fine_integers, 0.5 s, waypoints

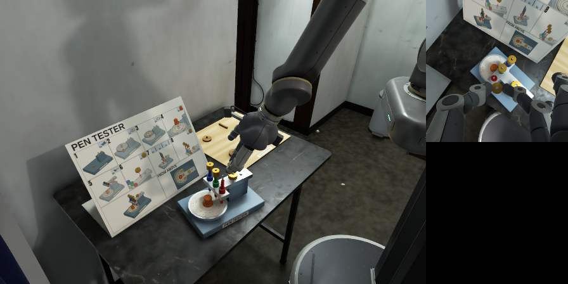R 533 199 212, 45 3 -89, 7 -100 0, 17, tips 0 -21 176, 30 107 170, 0 20 178, -30 107 170. Base. Camera 368 853 745, 27 -78 -57, -95 -32 -1
53272,19929,21153,-30370,-1118,-7317,1717,0,-2097,17615,3034,10723,17014,0,1950,17768,-3034,10676,16957,0,0,0

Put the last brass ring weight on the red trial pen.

53095,20660,19770,-30356,-1195,-7309,160,0,-1645,17465,3034,10713,17022,0,1414,17627,-3034,10647,16989,-2,1,2
